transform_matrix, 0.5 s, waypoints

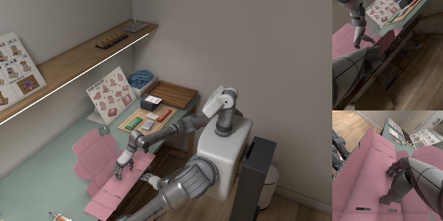R 592 -34 838, 2 0 -100, 29 96 1, 76, tips 11 5 134, 25 98 135, 6 96 135, -11 97 132. L 379 -13 826, 13 -6 -99, -90 41 -14, 37, tips 30 -104 101, 29 -155 105, 6 -161 115, -18 -150 112. Base. Camera -159 971 2171, 36 -73 -58, -89 -46 2
right matrix: -0.956 0.293 0.018 0.592 0.293 0.956 0.004 -0.034 -0.016 0.009 -1.000 0.838; gripper: 0.076; thumb: 0.011 0.005 0.134; index: 0.025 0.098 0.135; middle: 0.006 0.096 0.135; ring: -0.011 0.097 0.132
left matrix: -0.414 -0.901 0.130 0.379 -0.910 0.409 -0.063 -0.013 0.004 -0.145 -0.989 0.826; gripper: 0.037; thumb: 0.030 -0.104 0.101; index: 0.029 -0.155 0.105; middle: 0.006 -0.161 0.115; ring: -0.018 -0.150 0.112
base: 0.000 0.000 0.000

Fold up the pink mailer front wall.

right matrix: -0.955 0.297 0.006 0.590 0.297 0.955 0.001 -0.035 -0.006 0.003 -1.000 0.830; gripper: 0.060; thumb: 0.011 0.014 0.134; index: 0.025 0.094 0.135; middle: 0.006 0.094 0.135; ring: -0.011 0.096 0.132
left matrix: -0.415 -0.910 -0.004 0.426 -0.910 0.415 0.004 -0.006 -0.002 0.005 -1.000 0.852; gripper: 0.040; thumb: 0.031 -0.105 0.100; middle: 0.003 -0.167 0.108; ring: -0.018 -0.156 0.105
base: 0.000 0.001 -0.001
